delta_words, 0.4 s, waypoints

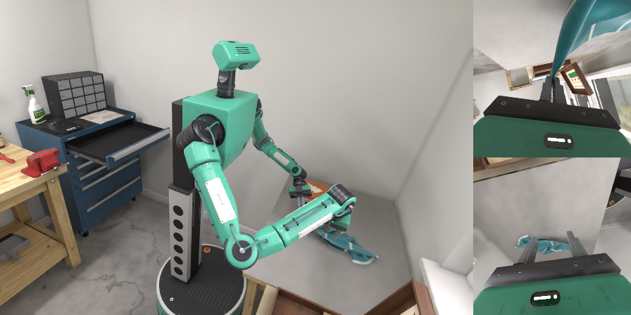R 415 670 714, 10 97 23, -92 0 40, 60. L 415 792 998, 0 50 -86, 88 -41 -24, 5. Base. Camera 1740, 5 47 88, 99 -10 0

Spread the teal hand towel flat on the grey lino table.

R down 24 L down 1 tipaway 0 close 5 B499499500
